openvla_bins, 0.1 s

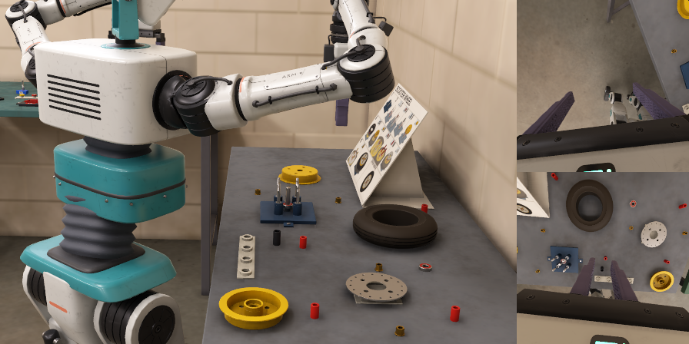R 181 -118 1503, -2 95 30, -8 30 -95, 34. L -334 -258 1905, -2 95 30, 94 12 -33, 128. Base. Camera 1486, 2 -95 -30

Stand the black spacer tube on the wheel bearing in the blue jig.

128 128 128 128 128 128 68 128 128 128 128 128 128 255 128 128 119
